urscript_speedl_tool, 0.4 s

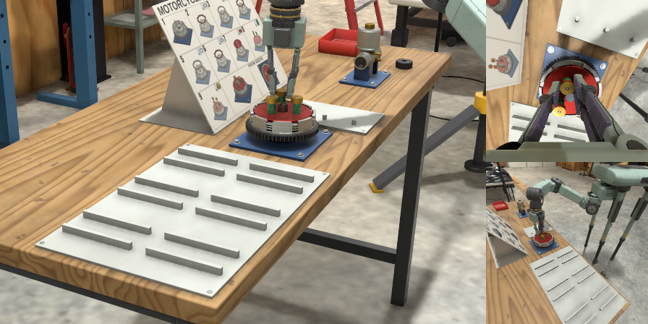R 93 522 1602, 0 100 1, 99 0 -17, 24. Base. Camera 626, 1 40 92, 100 -2 0

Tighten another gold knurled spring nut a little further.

speedl(in_tool([0.007, -0.002, 0.000, 0.00, 0.00, 1.53]), a=5)
rq_move(255)
set_base([0.000, 0.000, 0.000])
